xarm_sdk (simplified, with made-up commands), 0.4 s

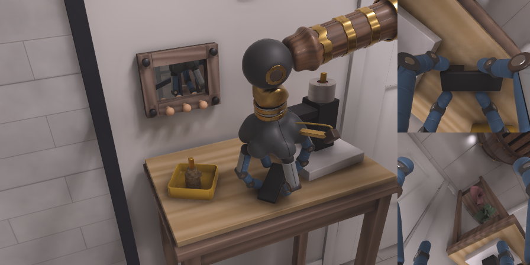R 496 -88 168, 0 0 -100, 0 100 0, 195, tips 0 -110 179, 109 0 179, 0 109 179, -109 0 179. L 583 400 48, 14 -23 -96, -96 20 -19, 67, tips 0 43 179, 45 0 179, 0 -44 179, -44 0 179. Base. Camera 112 815 485, 79 -39 -46, -48 -88 -7
right.set_servo_cartesian([495.8, -88.4, 167.8, 179.9, -0.1, 180.0])
right.set_gripper_position(850)
right.move_thumb(0.0, -109.6, 178.9)
right.move_index(109.4, 0.0, 179.0)
right.move_middle(0.0, 109.4, 179.0)
right.move_ring(-109.4, 0.0, 179.0)
left.set_servo_cartesian([583.2, 400.1, 47.6, -168.7, -11.3, -103.8])
left.set_gripper_position(291)
left.move_thumb(0.0, 42.9, 178.9)
left.move_index(45.2, 0.4, 178.5)
left.move_middle(-0.3, -43.5, 178.8)
left.move_ring(-43.6, 0.2, 178.8)
base.move(0.0, 0.0, 0.0)

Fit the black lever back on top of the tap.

right.set_servo_cartesian([495.6, -88.4, 167.8, 179.9, -0.1, 180.0])
left.set_servo_cartesian([583.7, 399.1, 43.3, -168.7, -11.3, -103.7])
left.set_gripper_position(246)
left.move_thumb(0.0, 41.3, 179.0)
left.move_index(38.9, 0.4, 178.5)
left.move_middle(-0.3, -36.0, 178.9)
left.move_ring(-42.0, -0.1, 178.9)
base.move(0.0, 0.1, 0.0)
